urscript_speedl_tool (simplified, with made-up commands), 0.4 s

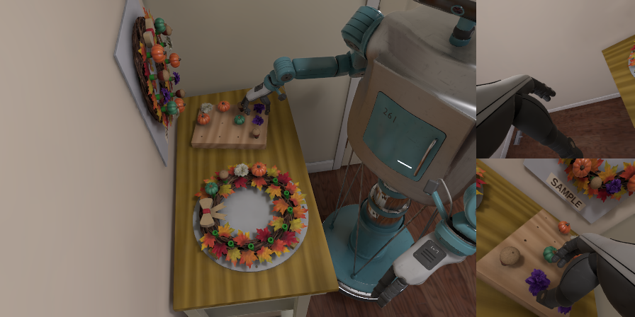R -21 946 958, 0 100 0, -99 0 17, 57, tips 15 11 124, 22 83 125, 4 83 125. L 245 689 213, 0 100 0, 83 0 56, 96, tips 15 12 123, 21 -106 124, 4 -106 125. Base. Camera 1046, -8 79 61, 99 10 0

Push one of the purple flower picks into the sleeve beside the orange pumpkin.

right: speedl(in_tool([0.004, -0.001, 0.067, 0.00, 0.00, 0.00]), a=5)
right: rq_move(103)
right: set_thumb([0.000, 0.000, 0.000])
right: set_index([0.000, 0.000, 0.000])
right: set_middle([0.000, 0.000, 0.000])
left: speedl(in_tool([0.000, 0.000, 0.000, 0.00, 0.00, 0.00]), a=5)
left: rq_move(0)
left: set_thumb([0.000, 0.000, 0.000])
left: set_index([0.000, 0.000, 0.000])
left: set_middle([0.000, 0.000, 0.000])
set_base([0.000, 0.000, 0.000])
